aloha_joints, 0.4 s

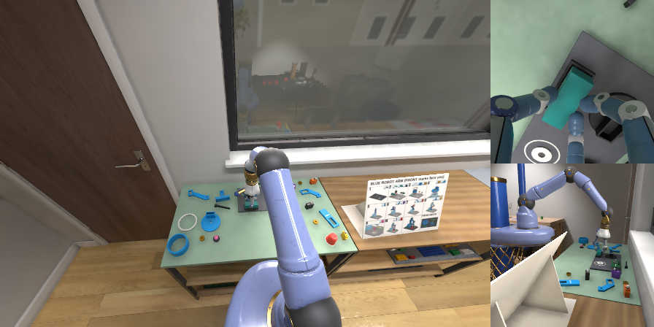R joints -10 53 -4 86 6 46 3, 563 71 853, -9 1 -100, 100 0 -9, 23, tips 0 -26 147, 11 12 143, -11 12 143. Torso joints 592. Base. Camera 24 144 1623, 75 -6 -66, -8 -100 0
[-0.177, 0.930, -0.070, 1.501, 0.111, 0.805, 0.050, 0.16, 0.000, -0.026, 0.147, 0.011, 0.012, 0.143, -0.011, 0.012, 0.143, 0.592, 0.000, 0.000, 0.000]

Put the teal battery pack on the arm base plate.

[-0.176, 0.935, -0.069, 1.501, 0.111, 0.800, 0.049, 0.06, 0.000, -0.008, 0.139, 0.004, 0.000, 0.137, -0.005, 0.002, 0.138, 0.592, 0.000, 0.000, 0.000]
